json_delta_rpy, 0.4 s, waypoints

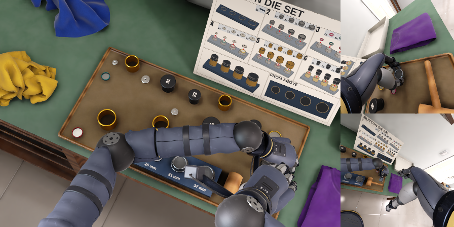R 434 4 396, 0 0 -100, 100 0 0, 96, tips 15 -12 123, 21 106 124, 4 106 125, -13 107 122, -28 104 102. L 637 20 38, 0 0 -100, -64 77 0, 26, tips 15 -25 124, 24 -66 126, 6 -67 125, -10 -40 62, -21 -39 56. Camera 147 -38 1321, 31 27 -91, 65 -76 0

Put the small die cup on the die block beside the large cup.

{"right": {"position": {"x": -0.7, "y": 0.4, "z": 0.3}}, "left": {"position": {"x": -41.2, "y": 65.6, "z": 34.7}, "rotation": {"roll": 0.0, "pitch": -0.1, "yaw": 0.0}, "grip": 0.12, "thumb": {"thumb_x": 2.0, "thumb_y": -22.0, "thumb_z": -6.0}, "index": {"index_x": -2.1, "index_y": 12.0, "index_z": -4.0}, "middle": {"middle_x": 0.0, "middle_y": 10.0, "middle_z": -4.0}, "ring": {"ring_x": 0.1, "ring_y": -0.4, "ring_z": -4.3}, "little": {"little_x": 0.0, "little_y": -0.1, "little_z": -2.6}}}
